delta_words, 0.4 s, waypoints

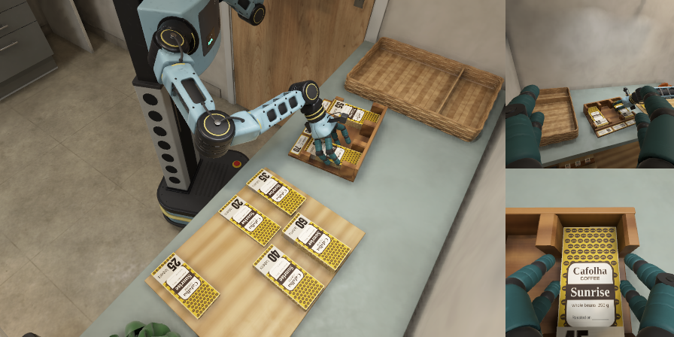R 261 821 709, 54 79 -31, -49 -1 -87, 79, tips 19 -47 131, 19 48 131, -19 44 132, -19 -43 131. L 158 460 1255, 59 7 -80, -80 -5 -60, 112, tips 19 66 131, 19 -66 131, -19 -66 131, -19 66 131. Base. Camera 1687, 0 79 62, 100 0 0

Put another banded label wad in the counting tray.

R left 1 down 5 tipaway 0 open 1t500499500i500501500m500498500r500502500 L right 0 tipaway 0 B500500500
